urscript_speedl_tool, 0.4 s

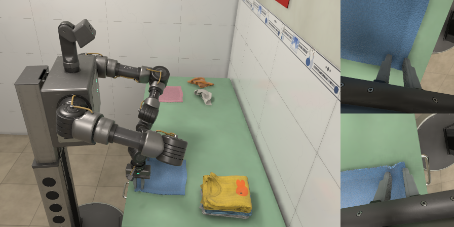R -116 1043 1011, 0 100 0, -100 0 7, 23. L -102 1043 1215, 0 100 0, -100 0 7, 23. Base. Camera 1838, 2 53 85, 100 -3 0

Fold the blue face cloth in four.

speedl(in_tool([0.000, -0.014, 0.000, -0.01, 0.00, 0.00]), a=5) # right
rq_move(235) # right
speedl(in_tool([0.001, -0.014, 0.001, 0.01, 0.00, 0.01]), a=5) # left
rq_move(234) # left
set_base([0.000, 0.000, 0.000])
